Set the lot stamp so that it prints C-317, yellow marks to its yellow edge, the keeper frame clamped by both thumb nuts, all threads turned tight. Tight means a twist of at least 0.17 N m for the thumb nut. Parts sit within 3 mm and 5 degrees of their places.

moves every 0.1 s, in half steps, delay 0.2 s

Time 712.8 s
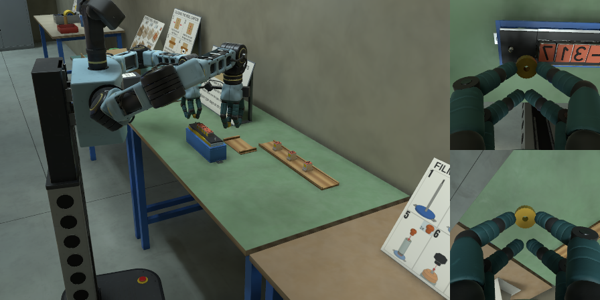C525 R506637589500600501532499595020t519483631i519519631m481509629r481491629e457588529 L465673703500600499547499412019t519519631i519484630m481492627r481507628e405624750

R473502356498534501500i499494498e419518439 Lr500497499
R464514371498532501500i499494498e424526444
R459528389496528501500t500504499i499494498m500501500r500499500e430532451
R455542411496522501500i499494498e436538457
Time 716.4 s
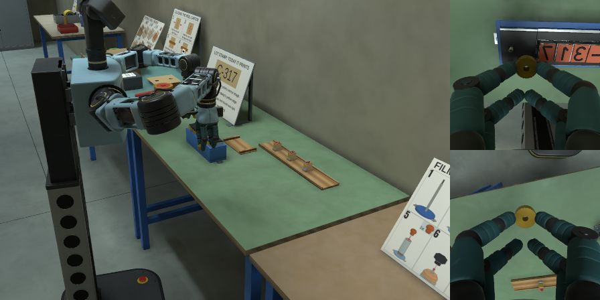C525 R485656593500600500472500596020t519482631i519519631m481511629r481489629e457603521 L465673703500600500547499412020t519519631i519484631m481492629r481507627e405623750

R501500520500496500500i499494498 L496498501
R505500548500492500500i499494498 L494498502
R511498586500486500500t500504499i499493498m500499500r500501500 L491500505500498500500
R518498624500480500500t500505499i499492498m500498500r500502500 L490500507
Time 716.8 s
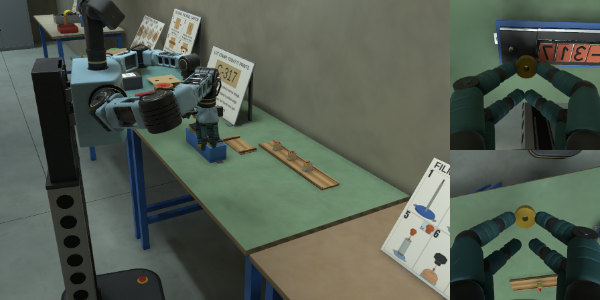C525 R485657594500600500471500596021t519482631i519519631m481512629r481488629e457602522 L465673703500600500547500412020t519519631i519484631m481492629r481507627e405623750

R523498660500476500500i499492498e579454644 L487500512500496500500
R525500682501472498500i499493498 L483502513
R525500694501470498500t500504499i499494498m500501500r500499500 L481504514500496500500
R524502699503468497500t500503499i499495499m500502501r500498501 L482506511
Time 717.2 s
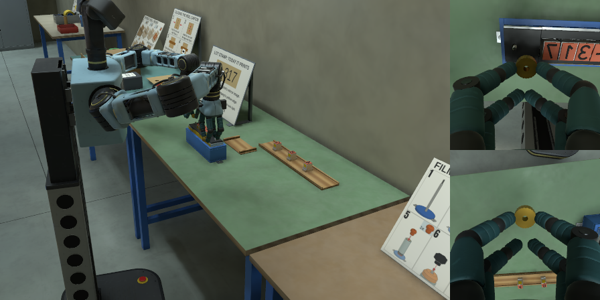C525 R488656612499600499462501592020t519482632i519518631m481511629r481489629e467597536 L464673704500600500548500412020t519519631i519484631m481492629r481507627e404623751

R524510701504468499500i499496499m500503501r500497501e534510696 L484510511
R523526697504468499500t500502499i499497499m500503501r500497501e515526697 L490512507501498502500
R524552691504470499500e500548695 L491514505
R520576671503472497500m500502500r500498500e487566678 L494514502
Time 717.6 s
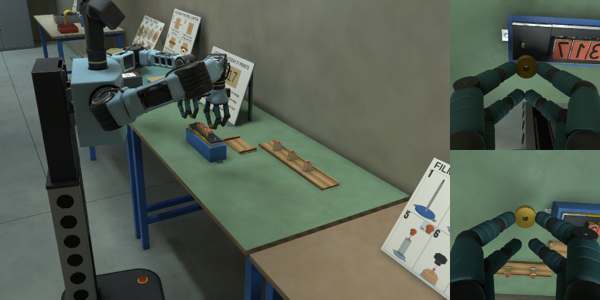C525 R493657643499600498447501585021t519482632i519519632m481512630r481488630e477594565 L462674706500600500549500413020t519519631i519484631m481492629r481507627e401623752

R516594639503478497500m500501500r500499500e479576649 L496512499
R511594599503484497500t500504499i499494498m500499499r500501499 L497510497
R506578559505490496500t500505499i499492498m500496499r500504499
R501554527t500505498i499491497
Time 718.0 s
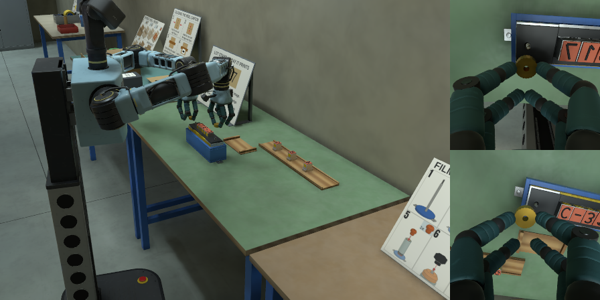C525 R497668669499600498436501576021t519482631i519519632m481514630r481486630e476603594 L461677707499600500550500413020t519519631i519484631m481492629r481507627e400624752

R500530508t500505498m500496499r500504499 L499500496
Ri499492498m500499500r500501500
Rt500504499i499493498
Ri499494498m500501500r500499500
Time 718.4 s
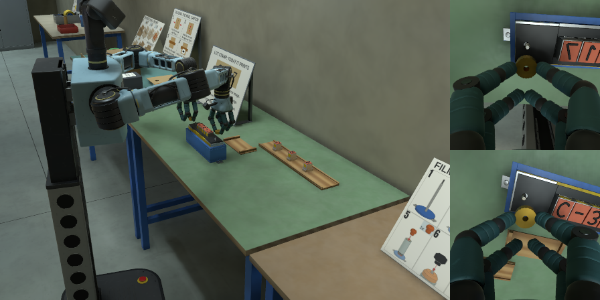C525 R497677674500600500433500574020t519483631i519519631m481510629r481490629e474610602 L461677706499600500550500413020t519519631i519484631m481492629r481507627e400624752

Rt500503499i499494498
Ri499494498m500502500r500498500
Ri499494498
Rt500504499i499493498m500499500r500501500
R499498496t500506498i499490497m500497499r500503499 L499498496
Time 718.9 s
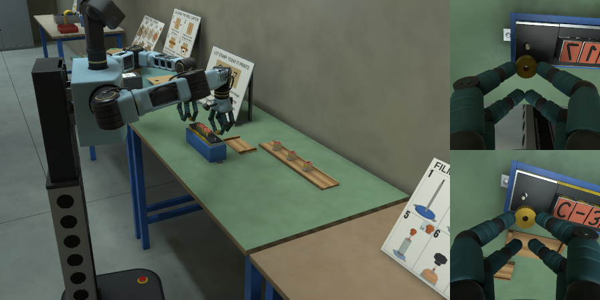C525 R497677674500600500433500574021t519482631i519519631m481512629r481488629e474610602 L461677706499600500550500413020t519519631i519484631m481492629r481507627e400624752

Rt500507498i499489496m500495498r500505498
Ri499490496m500497499r500503499
Rt500506499i499491497
Ri499491497m500501500r500499500
Rt500505499i499492498m500502501r500498501
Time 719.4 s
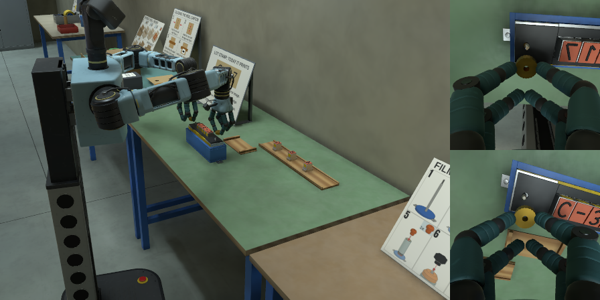C525 R497677674500600500433500574020t519482631i519518631m481508628r481492628e474610602 L461677706499600500550500413020t519519631i519484631m481492629r481507627e400624752

Rt500504498i499494498m500503501r500497501 Li500511496m500501499
R497498497t500503499i499495499m500504502r500496502
R490498488t500502499i499496499m500504502r500496502 L509498502501500498500
R482498480t500503499i499494498m500502500r500498500 L519498507
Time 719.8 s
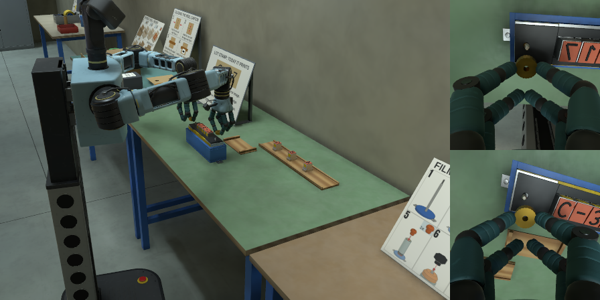C525 R497677674500600500433500574020t519482631i519519631m481510629r481490629e474610602 L461677706499600500550500413020t519519631i519484631m481492628r481507627e400624752

R479500477t500504499i499493498r500500499 L523502508
R482504480i499493498m500499499r500501499 L519504507t500493498i500512495m500502499r500498500
R486508487t500506498i499491497m500497499r500503499 L512508505
R492508492i499490497m500496499r500504499 L505508503
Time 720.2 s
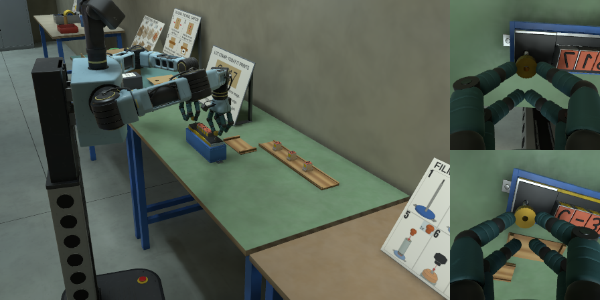C525 R495677672500600500433500574021t519482631i519519631m481512629r481488629e475609599 L464677708500600500550500413020t519519631i519484631m481492628r481507627e401624752

R495510495i499490497m500496499 L502510499
R497510497 L499510498
R497512497i499491497m500499500r500501500 L499510496
R499512496i499492497m500501500r500499500 L499510496
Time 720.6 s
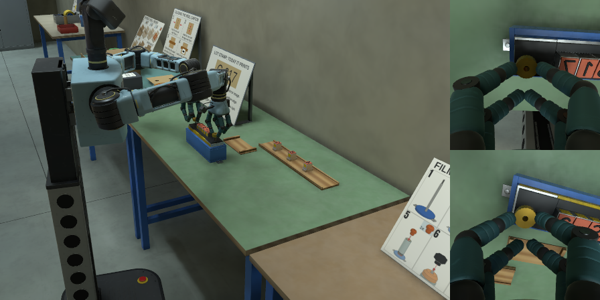C525 R494679671500600500433500574020t519483631i519518631m481509629r481491628e476609597 L465679708500600500550500413019t519519631i519484630m481492628r481507628e402625751

R499512496t500504499i499492498m500502501r500498501 L499510498
R499510496i499493498m500503501r500497501 L498510499t500494498i500511496m500501500r500500499
Ri499493498
Ri499493498
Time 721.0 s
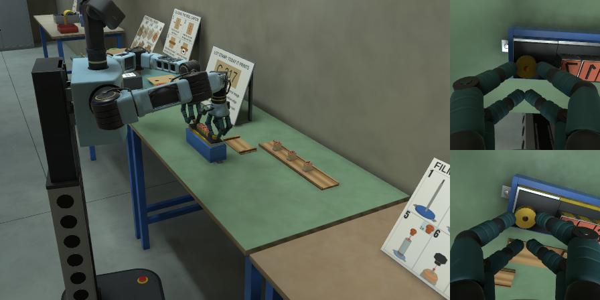C525 R494681671500600500433500574020t519482631i519519631m481509629r481491629e476610598 L465681708500600500550500413019t519519631i519484630m481492628r481507628e402625751

R497500497i499493498
L499500496t500492497i500513495m500503498r500497499
hold
Lt500492498
R497500497500502500500i499492498m500499500r500501500 L499498498500502500500m500502499
R499500496500514500500i499492498 L498498499500514500500
R500500494500532500500i499492498e497492503 L497498503500532500500
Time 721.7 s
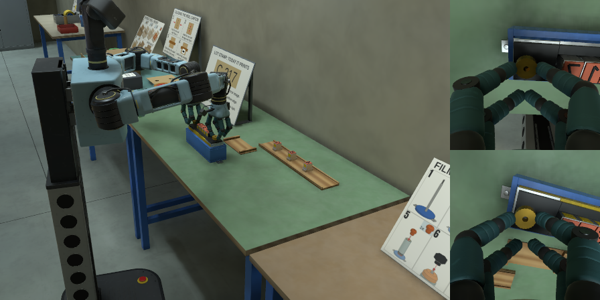C525 R494682671500600500433500574020t519482631i519519631m481511629r481489629e476611598 L465682708500600500550500413019t519519630i519484630m481493627r481507627e402626751

R503500487500572500500i499493498 L496500509500570500500
R505500480500610500500i499494498m500501500r500499500 L496500516500608500500
R503500474500640500500t500504499i499494498e502482485 L499498519500636500500
R501500473500654500500i499494498m500502500e502480485 L504498522500650500500
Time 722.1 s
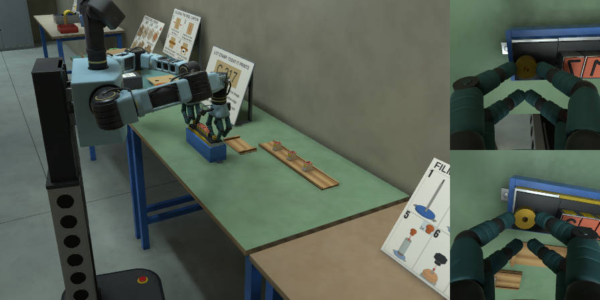C525 R494682670500600500445500583020t518482631i519518631m481510629r481490629e476610598 L465682709500600500537500407019t519519631i519484630m481493627r481507627e401626752

R494500472500660500500i499494498m500501500e500474485 L508498521500656500500
R490500472500664500500i499493498m500499500e500474485 L514500519500660500500
R485500475500664500500t500505498i499491497r500502499e497470488 L517500516500660500500
R480500479500664500500t500506498i499491497m500497499e494468493 L522500511500660500500
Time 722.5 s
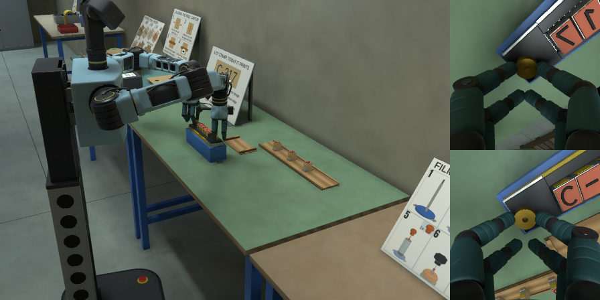C525 R495682667500600500518500598020t518482631i519519631m481512629r481489629e476607595 L465682712500600500464500407019t519519631i519484630m481493627r481507627e399626752

R477500484500664500500i499491497e491468498 L522498506502660499500
R474498489500664500500i499490497e488468503 L525498501502660499500t500493498i500512496m500501500r500499500
R473498493500664500500t501505499i499490497r500501500e486468510 L526498495501660498500
R473500499501664502500i499490497e483470515 L524498489499660498500
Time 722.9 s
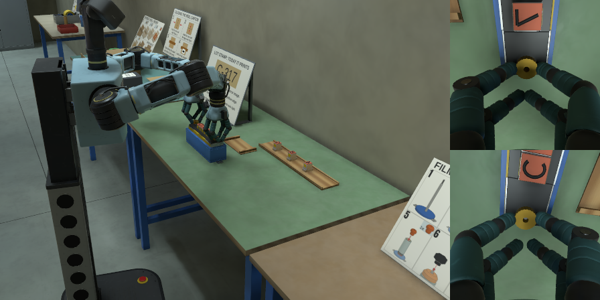C525 R493682664500600500587500549020t518483631i519519631m481510629r481490629e476601593 L468682715500600499406499466019t519519631i519484630m481493627r481507627e401625752

R474500505501664502500i499490497e479470522 L520500484500660500500
R476500511500664500500i499491497e477474529 L517500481500660500500
R479500514500664500500t500504499i499492498m500501501r500499501e472474535 L514500475502660499500
R482500517500658500500t500503499i499493498m500502501r500498501e471478539 L510498475499654498500t500493498i500510496m500501500
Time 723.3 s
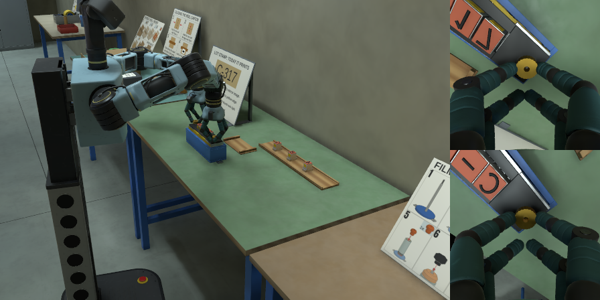C525 R489682664500600500594500465020t519483631i519519631m481509628r481491628e473596595 L472682714500600499412500548019t519519631i519484631m481493628r481507628e405625750

R487498514500620500500i499493498m500503501r500497501 L504498478499618498500r500499500
R494498508500572500500t500502499i499494498m500503501r500497501 L502498485500572500500
R497500503500534500500i499494499 L500500492t500494498m500500499
R498500499t500503499i499493498m500501500r500499500
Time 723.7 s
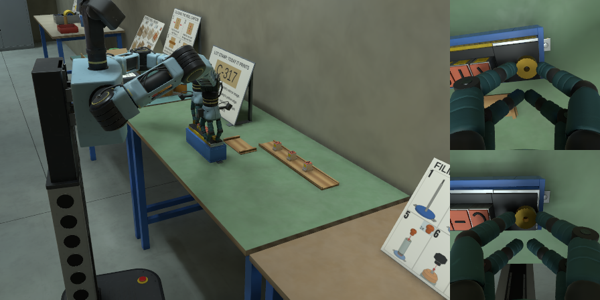C525 R486682666500600500538500407020t519483631i519519631m481510629r481490629e469592600 L474682711500600500474500597019t519520631i519484631m481492628r481507628e408626749

Rt500505499i499491497m500498499r500502499
Ri499490497m500497499r500504499 Lt500492498i500511496m500502499
Rt500506499i499489497m500496499r500504499 Lt500491497i500512495m500503499r500498499
R498500499500498500500t500505498i499492497m500498499r500502499 Lt500493498i500510496
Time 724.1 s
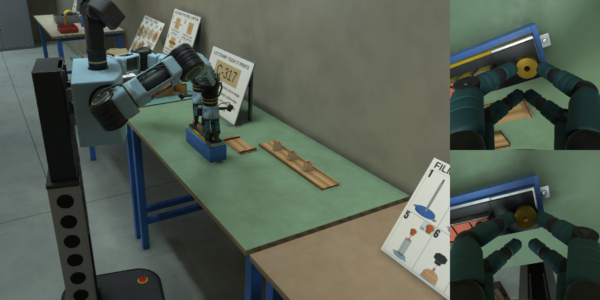C525 R486682667500600500524500403021t519482631i519519631m481512629r481488630e468591601 L474682710499600500488500599020t519520631i519484630m481492628r481507628e408626749

R497498497500494500500t500502499i500497499m500501500r500499500 L498498501500494500500t500497500i500504499m500501500r500499500
R498498494500484500500t500499500i500501500m500503501r500497501 L497498503500484500500t500501500i500499500m500498500r500501500
R501498489500448500500t500496500i500503500m500505501r500494501 L494498510500450500500t500503500i500497500m500496500r500503500
R506498484500408500500t500495500i500505500m500507501r500493501 L492498515500410500500t500505500i500496500m500495500r500505500
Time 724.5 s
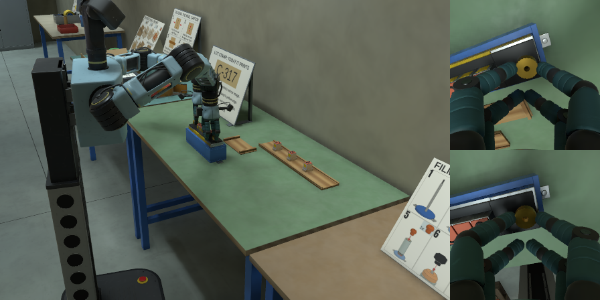C525 R486682667500600500525500403020t519483631i519519631m481509628r481491629e468591601 L474682710499600500488500599020t519520631i519484630m481493628r481507628e408626749

R511498480500376500500t500495500i500505500m500509501r500490501e526524472 L488498516502378499500e483498507
R515500479500358500500t500497500i500502500m500509501r500492501e526526472 L486498516502360499500t500501500e481496507
R518500483500352500500t500499500r500493501e524530475 L483498513502354499500t500499500e480496510
R521500486500348500500i500499500m500504501e521532478 L480500510500352500500i500498500m500493502r500508502e479498508
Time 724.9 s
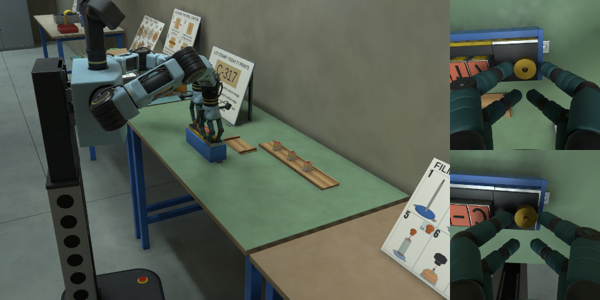C525 R487682665500600500559500419030t519478631i519523631m481516630r481484630e471593598 L473682713499600500452500588028t519524631i519480631m481488628r481510628e407626750

R523500492500348500500e520538484 L477500506500352500500m500492503r500510503
R524498496500348500500m500502501e517536487 L476498503500352500500m500492503
R521498502500348500500e513536496 L475498499500350500500m500494502r500506502
R521500507500348500500m500501500e510536499 L476498494500350500500
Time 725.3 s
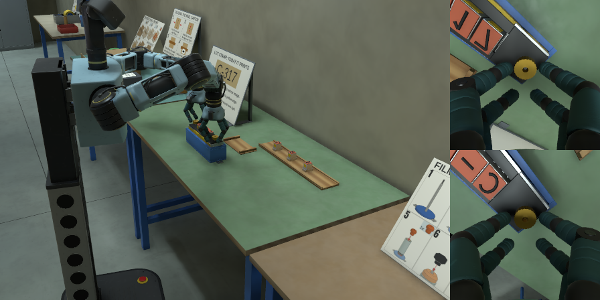C525 R490682663500600500599500486031t519477631i519524631m481522631r481478631e474598594 L471682715500600500404500529029t519523631i519478631m481483629r481516629e403625751

R517500510500346500500e507532509 L476498488500350500500r500502500
R516500514500346500500e505534509 L479498483500352500500
R513500517500346500500e502534516 L482498480500352500500m500499500r500501500
R508500521500348500500e500534516 L485498477500352500500
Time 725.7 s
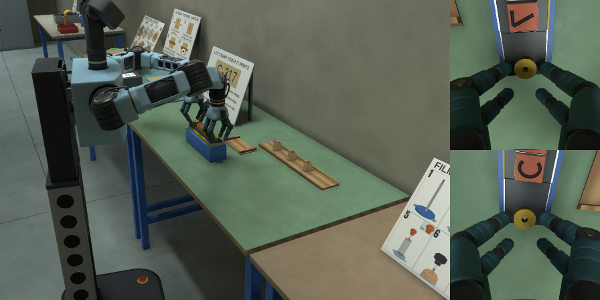C525 R493682664500600500578500562031t519477631i519523631m481523631r481477631e476603593 L467682714500600500412500452030t519523631i519477631m481478631r481522631e400625752

R501498520500348500500e498528517 L491498475500350500500
R498500521500348500500e497526518 L495498474500350500500
R493498521500348500500e495520520 L499500475500350500500
R489500520500352500500e495518518 L502500477500356500500
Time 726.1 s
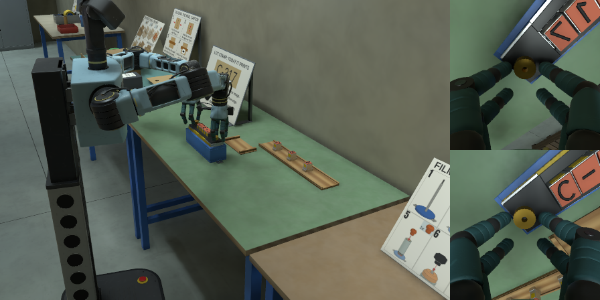C525 R495682668500600499508501600031t519477631i519523631m481523631r481477631e476608596 L465682712500600500473500404030t519523631i519477631m481477631r481523631e400625752

R489500513500388500500 L503500481500390500500
R491500507500432500500
L500500492500470500500
hold
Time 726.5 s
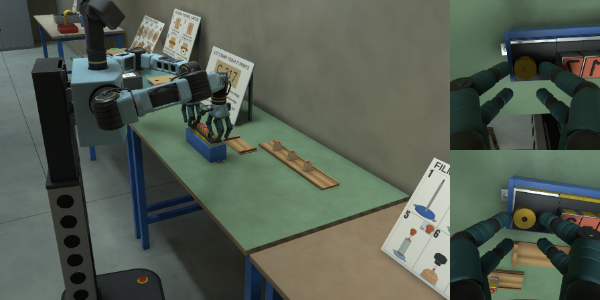C525 R494682671500600499437501577031t519477631i519523631m481523631r481477631e476610598 L465682708500600500546500411030t519523631i519477631m481477631r481523631e402626751

hold
hold
L499498498
Rt500505500i500495500m500495500r500504500 Lt500495500i500504500m500505500r500495500
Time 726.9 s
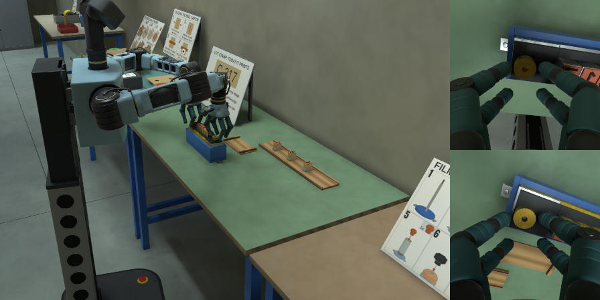C525 R494682671500600499427501568031t519477631i519523631m481523631r481477631e476611599 L465682708500600500557500418030t519523631i519477631m481477631r481523631e402626751

R499498496502502499500 L498498499500502500500
R499498496502504499500t500505500i500495500m500495500r500504500 L498498499500504500500t500495500i500504500m500505500r500495500
Rt500504500i500496500m500496500r500504500 L498498499500506500500t500499500i500502500m500502500r500499500
R499498496500506500500t500503499i500495499m500496499r500503499 L498498499500506500500t500497499i500505499m500504499r500495499
R499500496500508500500t500506498i500490497m500492497r500508498 L498498499500508500500t500494498i500510497m500509497r500491497
